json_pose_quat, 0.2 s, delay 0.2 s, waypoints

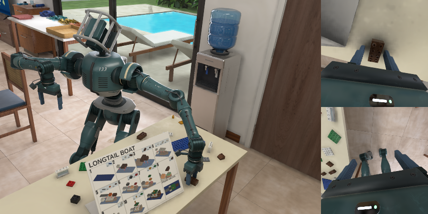R 409 -78 268, 0 0 -100, 0 -100 0, 110. L 344 712 19, 0 0 -100, -97 23 0, 54. Base. Camera 1406 933 967, -83 -32 -46, -39 92 6
{"right": {"position": [0.409, -0.078, 0.268], "rotation": [0.000, -1.000, -0.001, 0.000], "gripper": 0.110}, "left": {"position": [0.344, 0.712, 0.019], "rotation": [0.000, 0.621, -0.784, 0.001], "gripper": 0.054}, "base": [0.000, 0.000, 0.000]}

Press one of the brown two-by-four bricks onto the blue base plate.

{"left": {"position": [0.344, 0.712, 0.018], "rotation": [0.000, 0.621, -0.784, 0.000], "gripper": 0.014}, "base": [0.000, 0.000, -0.001]}
